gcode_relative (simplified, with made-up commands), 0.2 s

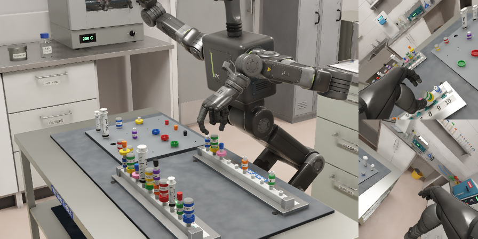R 369 -394 1273, 0 0 -100, 100 0 0, 96, tips 15 -12 123, 21 106 124, 4 106 125, -13 107 122, -28 104 102. L 430 434 986, 3 -4 -100, -100 7 -4, 42, tips 15 -18 124, 24 -75 126, 6 -74 125, -10 -41 60, -21 -40 54. Base. Camera 1241 1654 1534, -46 -82 -33, -87 50 -2

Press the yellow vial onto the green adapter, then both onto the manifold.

T1 G91 G1 X-0.3 Y0.2 Z0.1
T2 G91 G1 X21.9 Y-19.8 Z14.1 A0.1 B0.2 C-7.1 S45.5
T2 M100 (ring) 0.1 0.1 2.2
T2 M100 (little) 0.4 1.8 1.6
